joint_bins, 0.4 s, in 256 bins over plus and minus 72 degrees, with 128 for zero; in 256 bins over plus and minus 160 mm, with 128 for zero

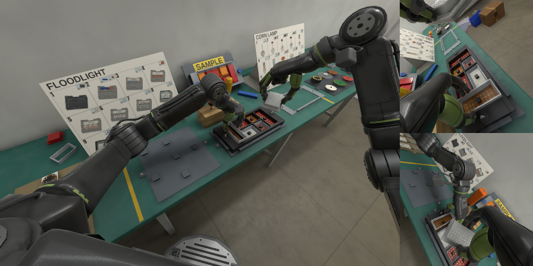R joints 74 25 -34 77 80 -100 -31, 550 -131 220, 0 0 -100, 29 96 0, 41, tips 15 18 124, 24 73 126, 6 75 125, -10 43 56, -22 42 51. L joints 63 13 -55 81 55 -77 8, 554 -18 58, -7 2 -100, -70 71 6, 39, tips 15 -20 124, 23 -74 125, 6 -74 125, -10 -43 56, -22 -42 51. Torso joints 344. Base. Head 12 48. Camera 101 16 507, 65 14 -75, 21 -98 0

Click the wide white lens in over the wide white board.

128 128 128 128 128 128 128 70 128 128 128 128 128 128 128 128 128 128 128 128 128 128 128 128 127 128 123 128 130 126 64 128 128 128 128 128 128 128 128 128 128 128 128 128 128 128 128 128 128 128 128 128
